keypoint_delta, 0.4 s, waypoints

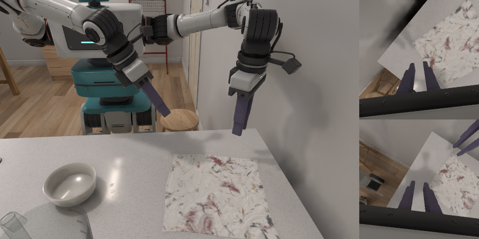R -46 328 545, 48 87 10, 42 -13 -90, 24. L 165 350 490, 0 100 0, -56 0 -83, 24. Camera 453, 0 55 83, 100 -1 0

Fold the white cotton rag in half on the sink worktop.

R521566466554473475516482466 L544540481515499492489500503
